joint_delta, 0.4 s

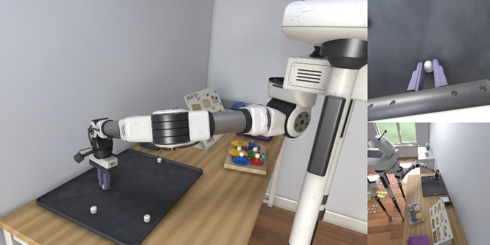R joints -65 91 107 79 85 73 78, 768 266 19, 0 0 -100, 100 -3 0, 19. Torso joints 627. Base. Camera 59 761 553, 56 -77 -32, -80 -60 5

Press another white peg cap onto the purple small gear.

R496513491508491511499481
